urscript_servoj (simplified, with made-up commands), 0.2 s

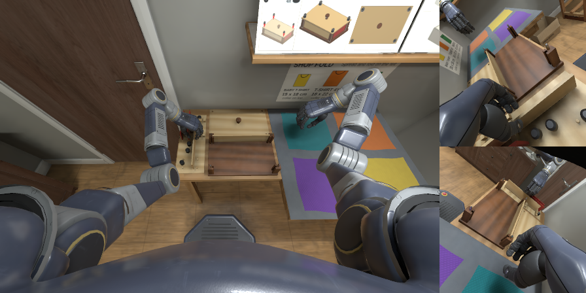R joints 32 56 -2 43 37 -115 -110, 521 -373 172, -1 1 -100, 1 100 1, 15, tips 15 32 124, 21 62 125, 3 62 125, -13 62 122, -27 64 109. L joints -8 38 22 59 23 -103 -100, 518 129 92, 0 0 -100, 8 100 0, 19, tips 15 -29 125, 21 -64 125, 4 -64 125, -13 -65 121, -28 -66 109. Torso joints 661. Base. Head 0 60. Camera 101 -1 725, 50 0 -87, 0 -100 0
right: servoj([0.5605, 0.9745, -0.0315, 0.7452, 0.6381, -2.0089, -1.9197])
right: rq_move(215)
right: set_thumb([0.015, 0.032, 0.124])
right: set_index([0.021, 0.062, 0.125])
right: set_middle([0.003, 0.062, 0.125])
right: set_ring([-0.013, 0.062, 0.122])
right: set_little([-0.027, 0.064, 0.109])
left: servoj([-0.1381, 0.6642, 0.3885, 1.0373, 0.4018, -1.8035, -1.7426])
left: rq_move(204)
left: set_thumb([0.015, -0.029, 0.125])
left: set_index([0.021, -0.064, 0.125])
left: set_middle([0.004, -0.064, 0.125])
left: set_ring([-0.013, -0.065, 0.121])
left: set_little([-0.028, -0.066, 0.109])
set_torso([0.661])
set_base([0.000, 0.000, 0.0000])
set_head([0.0017, 1.0488])

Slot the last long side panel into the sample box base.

right: set_ring([-0.013, 0.061, 0.122])
left: servoj([-0.1323, 0.6569, 0.3859, 1.0046, 0.4015, -1.7705, -1.7626])
left: set_thumb([0.015, -0.030, 0.125])
set_base([0.000, 0.000, 0.0005])
set_head([0.0002, 1.0481])
